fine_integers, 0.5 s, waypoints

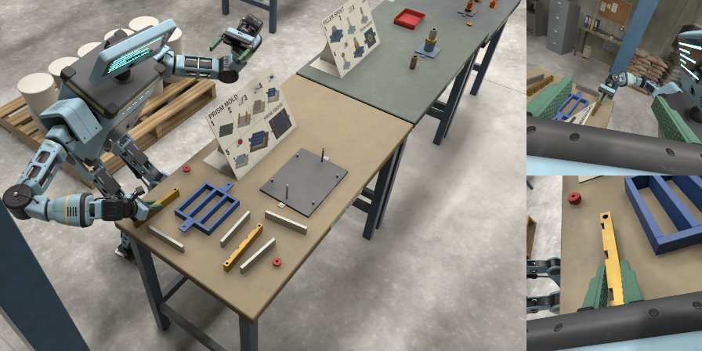R 453 -289 884, 19 78 -59, 97 -23 0, 18. L 492 195 1277, 1 -100 -7, -99 -2 15, 110. Base. Camera 1339 -1143 2278, -31 61 -73, 89 46 1
45277,-28901,88389,-18772,-14888,-9517,1790,49227,19549,127706,13346,-11423,10720,11000,0,0,0

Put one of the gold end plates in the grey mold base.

45668,-28627,92187,-18919,-14741,-9614,863,49238,19572,127679,13346,-11422,10718,11000,0,0,0
